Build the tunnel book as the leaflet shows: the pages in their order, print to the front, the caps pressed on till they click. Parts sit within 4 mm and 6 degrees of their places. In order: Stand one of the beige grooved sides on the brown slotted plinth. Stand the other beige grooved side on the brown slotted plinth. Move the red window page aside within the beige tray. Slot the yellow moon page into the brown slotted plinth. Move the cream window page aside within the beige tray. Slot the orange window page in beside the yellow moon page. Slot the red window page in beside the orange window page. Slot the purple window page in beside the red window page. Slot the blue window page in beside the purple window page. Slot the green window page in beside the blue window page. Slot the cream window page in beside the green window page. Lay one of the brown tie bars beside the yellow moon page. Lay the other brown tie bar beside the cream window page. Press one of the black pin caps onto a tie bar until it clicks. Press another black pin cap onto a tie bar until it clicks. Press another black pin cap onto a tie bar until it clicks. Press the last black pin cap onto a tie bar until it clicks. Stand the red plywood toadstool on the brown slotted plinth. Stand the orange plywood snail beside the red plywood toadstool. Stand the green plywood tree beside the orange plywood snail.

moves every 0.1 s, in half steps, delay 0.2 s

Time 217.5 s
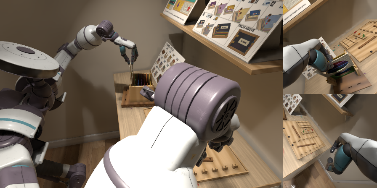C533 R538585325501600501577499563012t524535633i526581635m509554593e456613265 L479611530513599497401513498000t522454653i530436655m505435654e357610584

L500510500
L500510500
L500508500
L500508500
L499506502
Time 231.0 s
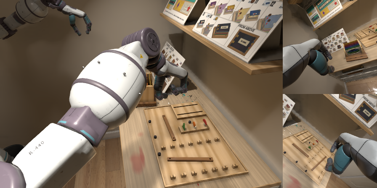C533 R527596398502600501593498536014t524534633i526583635m509554593e448570290 L406565552511599505407512467029t521467653i530417655m506417655e271558566

R508606566501508496500
R508606566501508496500
R507606565501508496500e515548555
R506604567501508496500e513548559
R508604568501508496500e512552563
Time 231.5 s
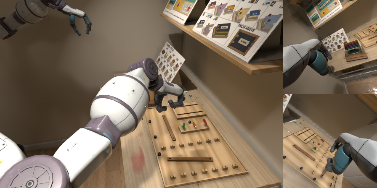C533 R529625416503600502595496530014t524534633i526583635m509554593e453584304 L406565552511599505407512467029t521467653i530417655m506417655e271558566

R508608566501508496500e508556568
R508606566501508496500e504556571
R508602566500508496500e502554572
R506600561500508496500e500552571
R506590556501508496500e496546565
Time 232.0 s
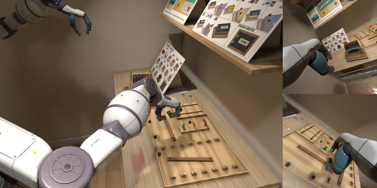C533 R531653434505600502597495523014t524534633i526583635m509554593e455598323 L406565552511599505407512467029t521467653i530417655m506417655e271558566

R507566543
R503546529501504498500
R503522514
hold
R501500498
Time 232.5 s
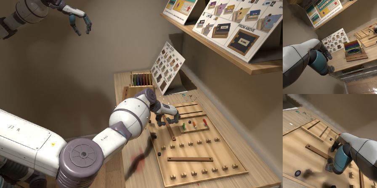C533 R532672446506600502598494518014t524534633i526583635m509554593e454607336 L406565552511599505407512467029t521467653i530417655m506417655e271558566

L500500500
hold
hold
hold
R502502501
R504506501501498498500
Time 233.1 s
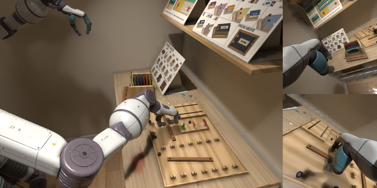C533 R533673446507600502598493517014t524534633i526583635m509554593e454607335 L406565552511599505407512467029t521467653i530417655m506417655e271558566

R504510501499498497500
R502512501
R502510501
R500512500
R500512500
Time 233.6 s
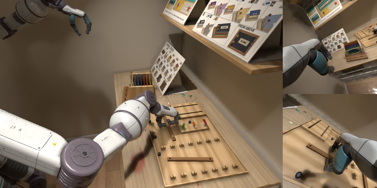C533 R533675446508600502598492518014t524534633i526583635m509554593e453608336 L406565552511599505407512467029t521467653i530417655m506417655e271558566

R500512500
R500510500
R500510500
R500508500
R500504500
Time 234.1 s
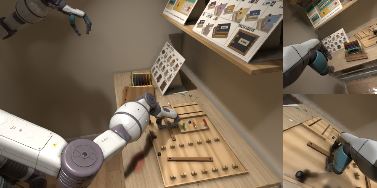C533 R533678446508600502598492518014t524534633i526583635m509554593e453609337 L406565552511599505407512467029t521467653i530417655m506417655e271558566

R500500500
hold
Rt500499501
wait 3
Rt500502500i500497500
Rt500505500i500495500
Ri500495500
Ri501495500
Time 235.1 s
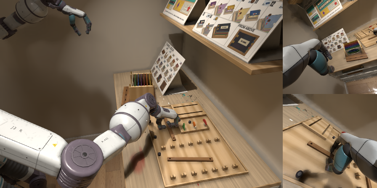C533 R533678446508600502598492518013t524535633i526581635m509554593e452609337 L406565552511599505407512467029t521467653i530417655m506417655e271558566

Ri501495500
Rt500501500i501495500
Rt500502500i500499500
Rt500501499i500498499m500500499
Rt501505497i501494496m500500496
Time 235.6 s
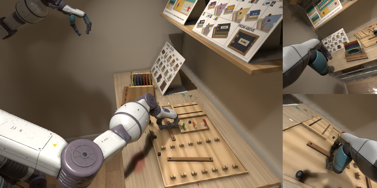C533 R533678446508600502598492518005t524539633i527574636m509554593e452609337 L406565552511599505407512467029t521467653i530417655m506417655e271558566

Rt501508496i502490495
Rm500500496
Rt501510496i501490496m500500496
Rm500500496
Rm500500496
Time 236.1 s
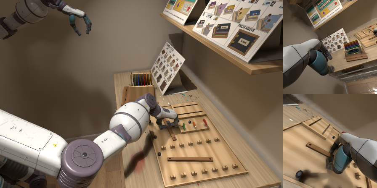C533 R533678446508600502598492518004t524540633i527573635m509554587e452609337 L406565552511599505407512467029t521467653i530417655m506417655e271558566

Rm500500496
hold
Rm500500496
R500494500
R500478500
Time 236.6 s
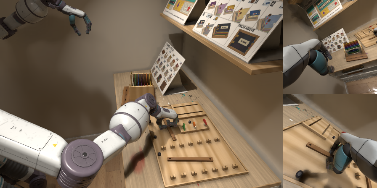C533 R533678446508600502598492518004t524540633i527573635m509554582e452609337 L406565552511599505407512467029t521467653i530417655m506417655e271558566

R499460504m500501498
R495446517500502500500
R491440539
R484434567499504502500e518480552
R479430586499506502500e519478572
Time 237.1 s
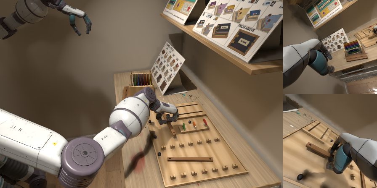C533 R532667450508600502598492517004t524540633i527573635m509555578e454607338 L406565552511599505407512467029t521467653i530417655m506417655e271558566

R475428596500506500500e517478582
R475430596498506499500e513478587
R478432594498504499500e512476591
R477436596500504500500e507474595
R476444600500506500500e501474601
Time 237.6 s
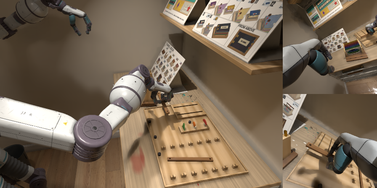C533 R526648475508600502599492512004t524540633i527573635m509555578e458600360 L406565552511599505407512467029t521467653i530417655m506417655e271558566

R473452606498506499500e494474607
R472464609498506499500e487474613
R472474614500506500500e478476616
R472478614501508498500e470474619
R471484611501508498500e462472618
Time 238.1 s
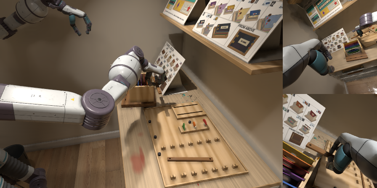C533 R519636504507600501600493507004t524540633i527573635m509555578e456593390 L406565552511599505407512467029t521467653i530417655m506417655e271558566

R474488604501506498500e458472612
R479494586501504498500e461472594
R488510553e476476555
R496520520e492484520
R504514501501500498500e501494503
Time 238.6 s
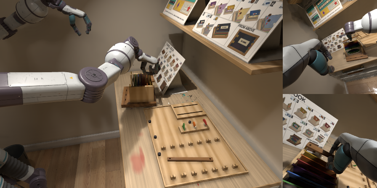C533 R512635529507600500600493502004t524540633i527573635m509555578e446585417 L405565552511599505407512467029t521467653i530417655m506417655e271558566

hold
hold
hold
hold
hold
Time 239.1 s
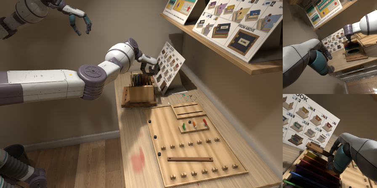C533 R513636529508600501600492502004t524540633i527573635m509555578e446585417 L406565552511599505407512467029t521467653i530417655m506417655e271558566

hold
hold
hold
R499502502500502500500
R499506502502506501500
R501508503504510501500e497492507
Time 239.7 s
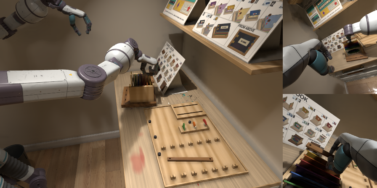C533 R513637529508600501600492502004t524540633i527573635m509555578e446585418 L406565552511599505407512467029t521467653i530417655m506417655e271558566

R504506501504508501500e500486504
R502502501
R500508500e502494501
R500512500e503494499
R500510500e503496499
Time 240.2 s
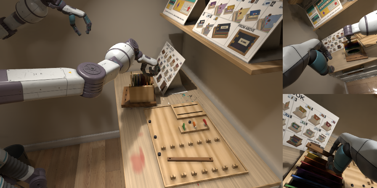C533 R513638530507600502600494496004t524540633i527573635m509555578e446583419 L406565552511599505407512467029t521467653i530417655m506417655e271558566

R500508500
R500510500
R500512500
R500512500e500498500
R500510500e502494501
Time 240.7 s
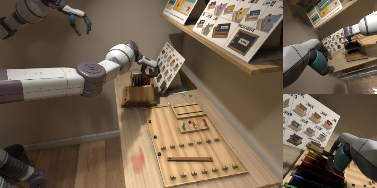C533 R513641530507600502600493496004t524540633i527573635m509555578e445583419 L406565552511599505407512467029t521467653i530417655m506417655e271558566

R500510500e500496500
hold
R500504500
R500500500
hold
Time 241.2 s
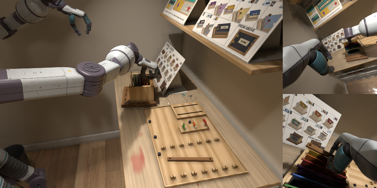C533 R513644530507600503600493496004t524540633i527573635m509555578e446582419 L405565552511599505407512467029t521467653i530417655m506417655e271558566

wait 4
Rt501506498i501495498
Rt500501500i500499500
Rt500499500i500501500
hold
Rt500499500i500501500
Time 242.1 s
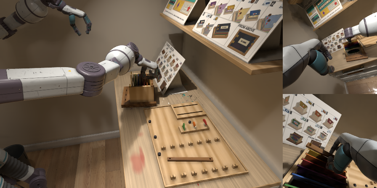C533 R513643530507600502600493496005t524539633i527573636m509555578e446582419 L406565552511599505407512467029t521467653i530417655m506417655e271558566

Rt500499500i500501500
Rt500495500i499505500
Rt501493500i499509499m500499506
Rt500495500i499506499m500499507
Rt501500500i500503500m500501509
R501494498t500502500m500500508
R501482498t500502500m500500507e510478497
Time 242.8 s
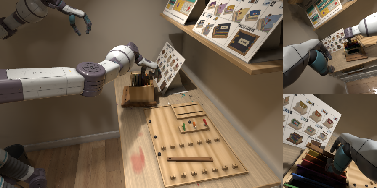C533 R513644530507600502600493496016t524532633i526582635m509554584e446582419 L406565552511599505407512467029t521467653i530417655m506417655e271558566

R500472500e512466498
R499470502
R499480502
R500492500
hold
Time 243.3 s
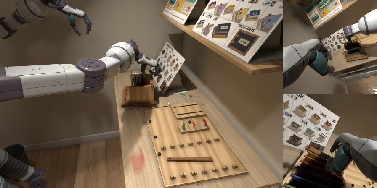C533 R513638530507600503600493496014t524534633i526582635m509555592e447577418 L406565552511599505407512467029t521467653i530417655m506417655e271558566

hold
hold
hold
hold
hold
Re502490501
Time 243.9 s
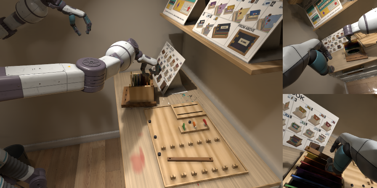C533 R513637530507600502600493496014t524534633i526582635m509555592e448577418 L406565552511599505407512467029t521467653i530417655m506417655e271558566

Re506472500
Re508458501
Re507456505
Re504454506
Re502454507
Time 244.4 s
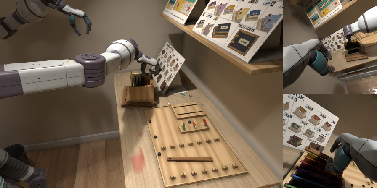C533 R513638530507600503600493496014t524534633i526582635m509555592e449570419 L406565552511599505407512467029t521467653i530417655m506417655e271558566

Re501454509
Re498454510
Re495456513
Re493458512
R501498498
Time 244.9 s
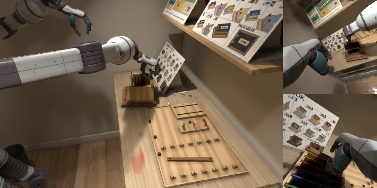C533 R513638530507600503600493496014t524534633i526582635m509555592e449557422 L406565552511599505407512467029t521467653i530417655m506417655e271558566

hold
hold
hold
hold
R504496478500508500500t500499500
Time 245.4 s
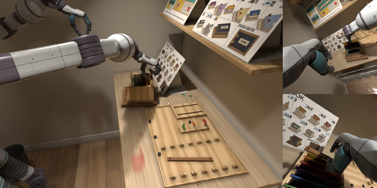C533 R513637529507600503600493496014t524534633i526582635m509555592e448554422 L406565552511599505407512467029t521467653i530417655m506417655e271558566

R512492453500516500500e522500466
R520486426500524500500
R525486404499530502500
R530484391499534502500e534478436
R530490387497536501500e531480437
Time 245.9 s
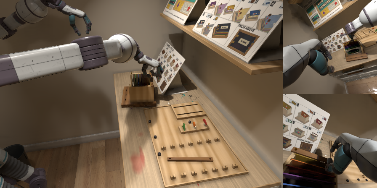C533 R517635515507600502598493479015t524534633i526582635m509555592e455553412 L406565552511599505407512467029t521467653i530417655m506417655e271558566

R528498386497538501500e529490438
R528512386497538501500e525500441
R531522388497536501500e520506443
R531534388497536503500e516516448
R529542389497536503500e515522450
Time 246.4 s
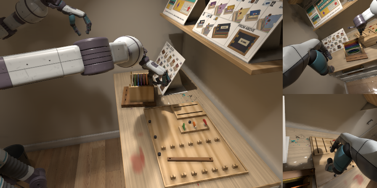C533 R525636484507600500585493448015t524534633i526582635m509555592e462550394 L405565552511599505407512467029t521467653i530417655m506417655e271558566

R530542391497536501500e515524452
R529544393497536501500e512526453
R529544393499536502500e509526454
R527542393499536502500e508526454
R527542393497536501500e505526455
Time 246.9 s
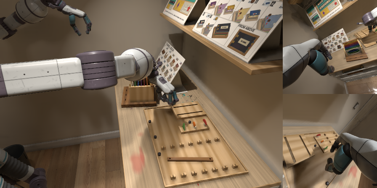C533 R533647454505600497563494422015t524534633i526582635m509555592e466557380 L406565552511599505407512467029t521467653i530417655m506417655e271558566

R527546393497534501500e505522461
R529544393498534499500e504518463
R529540393498536499500e503522465
R528544391497536501500e501530466
R529542393499534502500e500532468
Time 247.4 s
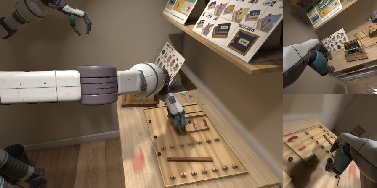C533 R540659425503600495533494406015t524534633i526582635m509555592e468563368 L406565552511599505407512467029t521467653i530417655m506417655e271558566

R529540395500534500500e498532471
R526540401498532499500e495532479
R523536410497530501500e495532485
R518526434500522500500e497524490
R511518455500514500500
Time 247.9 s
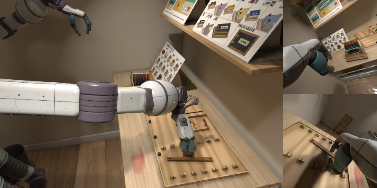C533 R548670397500600494503494400015t524534633i526582635m509555592e467572361 L406565552511599505407512467029t521467653i530417655m506417655e271558566

R507506477498508499500
hold
hold
hold
hold
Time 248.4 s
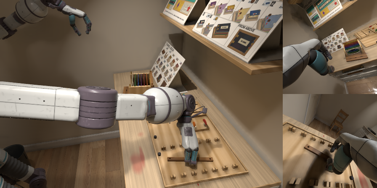C533 R549673391500600494495494400015t524534633i526582635m509555592e467574360 L406565552511599505407512467029t521467653i530417655m506417655e271558566

hold
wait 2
R501502503
R503504503501498498500
R504508506
R504508506
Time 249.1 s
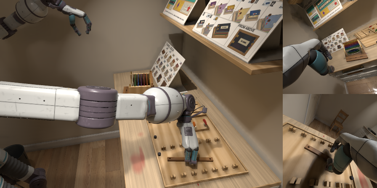C533 R550673391500600494496494400015t524534633i526582635m509555592e466575361 L406565552511599505407512467029t521467653i530417655m506417655e271558566

R503510503
R502510501
R500512500
R498512499
R498512499
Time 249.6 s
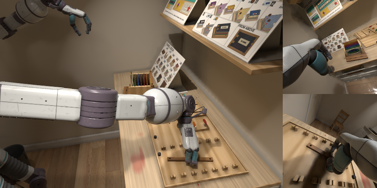C533 R550676392501600494496494400015t524534633i526582635m509555592e466577363 L406565552511599505407512467029t521467653i530417655m506417655e271558566

R500512500
R500512500
R500508500
R500500500
hold
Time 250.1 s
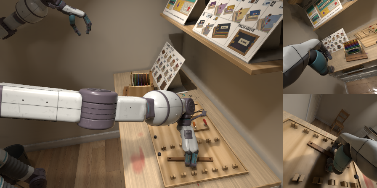C533 R550679392501600494496494400014t524534633i526582635m509555592e465579364 L406565552511599505407512467029t521467653i530417655m506417655e271558566

Rt500500501
hold
hold
hold
Ri500499500
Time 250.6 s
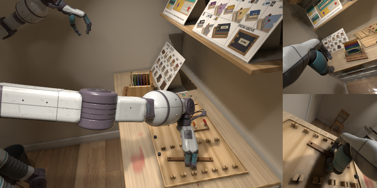C533 R550678392501600494496494400014t524534633i526582635m509555592e465579364 L406565552511599505407512467029t521467653i530417655m506417655e271558566

Rt500504500i500496500
Rt500505500i500495500
Ri500495500
Ri500495500
Ri500495500
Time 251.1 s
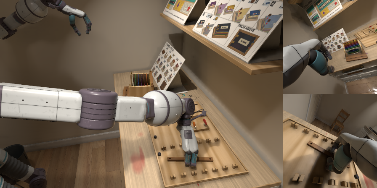C533 R550679392501600494496494400008t524538633i526577635m509555592e465579364 L406565552511599505407512467029t521467653i530417655m506417655e271558566

Rt500501500i501495500
Rt500499499i500499499
Rt501503498i501496497m500500498
Rt501507497i501493496m500499496
Rt501509496i501492496
Rt501510496i502491496m500500496
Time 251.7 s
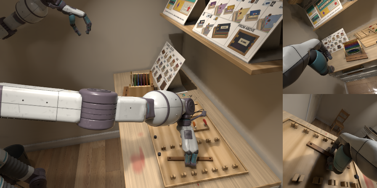C533 R550679392501600494496494400005t524538632i527573634m509555591e465579364 L406565552511599505407512467029t521467653i530417655m506417655e271558566

Rm500500496
Rt501510497m500500496
Rm500500496
Rm500500496
hold
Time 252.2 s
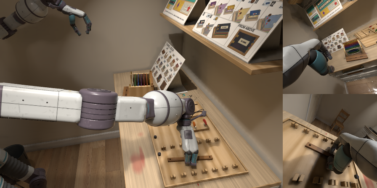C533 R550679392501600494496494400003t524540632i528573635m509554585e465579364 L406565552511599505407512467029t521467653i530417655m506417655e271558566

Rm500500497
R500486500
R500468500t502509496m500501498
R495454513500496500500
R482452529500490500500
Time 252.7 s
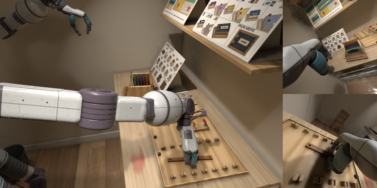C533 R550677392501600494496494400003t524540633i528573635m509554580e466576362 L406565552511599505407512467029t521467653i530417655m506417655e271558566

R468452558500480500500
R457456582499472502500e507456498
R448460598499468502500e506458511
R447460602499466502500e504462517
R446458599499466502500e501466520
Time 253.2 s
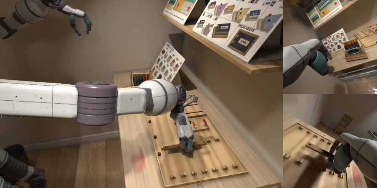C533 R543664406502600494514494401004t524540633i528573635m509555579e468566360 L406565552511599505407512467029t521467653i530417655m506417655e271558566

R447458597502466501500e500468526
R448460600502466501500e499470530
R446462599501468503500e499472536
R446460599499468502500e498472538
R450456600500466500500e496470542
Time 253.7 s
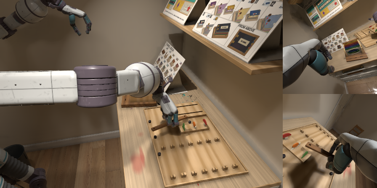C533 R528653434504600495545493411004t524540633i528573635m509555579e468557367 L406565552511599505407512467029t521467653i530417655m506417655e271558566

R448460600500466500500e494472543
R448458600502466501500e493472545
R446458599502466501500e491472546
R447458597500468500500e489474549
R448460600500468500500e486474551
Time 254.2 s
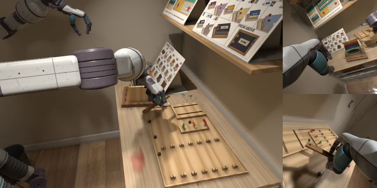C533 R513641461506600496571493430004t524540633i528573635m509555579e466549379 L406565552511599505407512467029t521467653i530417655m506417655e271558566

R448462600501466503500e486476551
R447462602502466501500e484478552
R445472601500464500500e481484555
R444484603500464500500e479492558
R445494605502464501500e476498560
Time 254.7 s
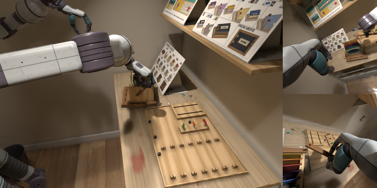C533 R498631489507600498589493455004t524540633i528573635m509555579e462543395 L406565552511599505407512467029t521467653i530417655m506417655e271558566

R444508605502464501500e474506561
R445512605503464499500e471510562
R448518598503466499500e473516558
R452520589502470501500e475518552
R467522562502478501500e481518538
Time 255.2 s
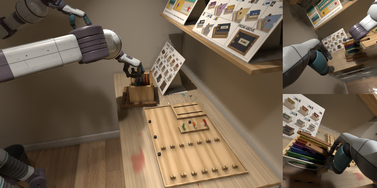C533 R483631517507600499599493488004t524540633i528573635m509555579e454545412 L406565552511599505407512467029t521467653i530417655m506417655e271558566

R483528532503488499500
R496522509
R500512500
hold
hold
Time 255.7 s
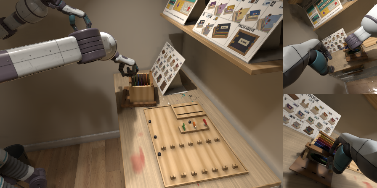C533 R477637529507600500600493502004t524540633i528573635m509555579e451549418 L406565552511599505407512467029t521467653i530417655m506417655e271558566

hold
hold
hold
hold
R503502499500502500500
